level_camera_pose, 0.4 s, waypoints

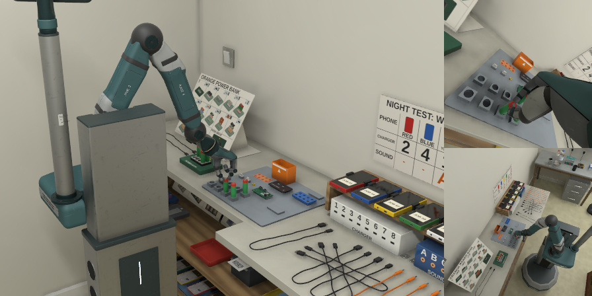R 19 884 1878, 4 100 2, 91 -5 40, 5, tips 15 32 124, 16 60 125, 7 44 69. Base. Camera 960, 0 38 93, 100 0 0
R505721719504600502591495540005t500500500i500500500m500500500 B500500500

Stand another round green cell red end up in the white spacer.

R505720719504600502591495540000t502512496i502489496m500500497
